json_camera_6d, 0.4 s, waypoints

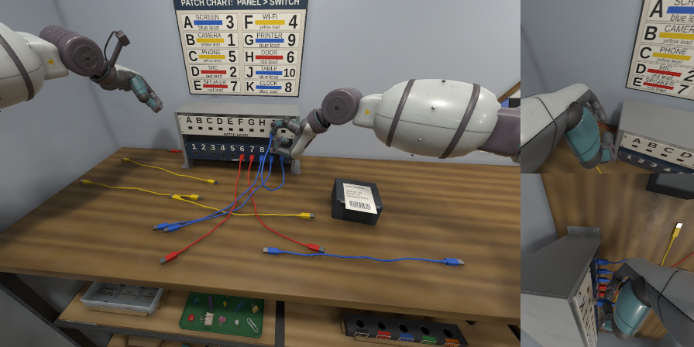R 31 -117 685, -82 -24 53, 2 90 43, 1, tips 25 40 134, 29 65 135, 9 56 78. L -324 -214 688, 51 55 66, 42 51 -75, 14, tips 24 -34 133, 26 -82 135, 9 -54 93. Base. Head -5 34. Camera 458, 0 -83 -56
{"right": {"position": [0.031, -0.117, 0.685], "rotation": [0.578, -0.362, 0.732, 0.019, 0.902, 0.432], "gripper": 0.001, "thumb": [0.025, 0.040, 0.134], "index": [0.029, 0.065, 0.135], "middle": [0.009, 0.056, 0.078]}, "left": {"position": [-0.324, -0.214, 0.688], "rotation": [0.754, -0.656, -0.029, 0.417, 0.512, -0.751], "gripper": 0.014, "thumb": [0.024, -0.034, 0.133], "index": [0.026, -0.082, 0.135], "middle": [0.009, -0.054, 0.093]}, "base": [0.000, 0.000, 0.000], "head": [-0.086, 0.592]}

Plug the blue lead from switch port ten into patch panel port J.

{"right": {"position": [0.033, -0.121, 0.693], "rotation": [0.578, -0.368, 0.728, 0.024, 0.900, 0.436], "gripper": 0.000, "thumb": [0.029, 0.063, 0.122], "index": [0.032, 0.046, 0.122], "middle": [0.009, 0.056, 0.079]}, "left": {"position": [-0.324, -0.214, 0.688], "rotation": [0.754, -0.656, -0.029, 0.417, 0.512, -0.751], "gripper": 0.014, "thumb": [0.024, -0.034, 0.133], "index": [0.025, -0.082, 0.135], "middle": [0.009, -0.055, 0.092]}, "base": [0.000, 0.000, 0.000], "head": [-0.085, 0.592]}
